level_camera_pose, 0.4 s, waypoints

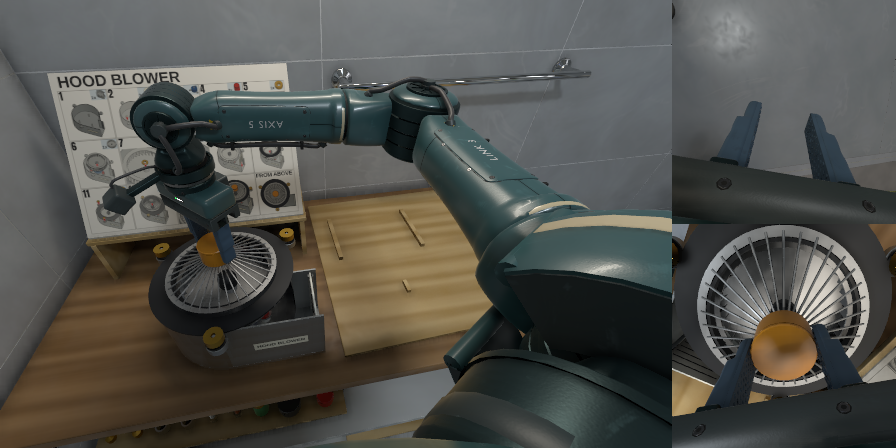R -192 336 346, 0 100 1, -83 -1 56, 51. L -179 918 -458, 34 90 -27, 2 -29 -96, 41. Base. Head -40 40. Camera 1314, 0 64 77, 100 0 0
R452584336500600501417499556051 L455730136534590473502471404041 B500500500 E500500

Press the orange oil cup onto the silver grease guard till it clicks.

R452583336501600501417500556064 B499500500
